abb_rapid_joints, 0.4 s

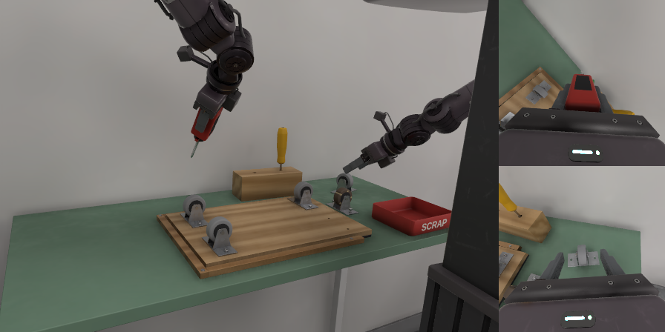R joints 24 48 -71 78 4 -7 -123, 543 -219 84, 69 34 -64, 44 -90 0, 70. L joints 88 69 -142 126 10 -55 -30, 443 261 245, 71 7 -71, 58 -63 52, 42. Torso joints 946. Base. Camera -422 479 371, 91 -34 -25, -34 -94 4
T_ROB_R: MoveAbsJ [24.2,48.1,-71.5,77.5,4.3,-6.6,-122.5], vmax, fine, tool0;
T_ROB_R: g_MoveTo 70.0;
T_ROB_L: MoveAbsJ [88.3,68.7,-142.3,126.4,10.0,-55.3,-30.1], vmax, fine, tool0;
T_ROB_L: g_MoveTo 41.9;
Set_torso [945.5];
Set_base [0.0,0.0,0.0];

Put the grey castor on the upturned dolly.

T_ROB_R: MoveAbsJ [24.6,46.4,-71.6,75.1,4.2,-5.9,-122.8], vmax, fine, tool0;
T_ROB_R: g_MoveTo 51.0;
T_ROB_L: MoveAbsJ [88.4,68.8,-142.3,126.6,10.3,-55.4,-30.3], vmax, fine, tool0;
T_ROB_L: g_MoveTo 31.8;
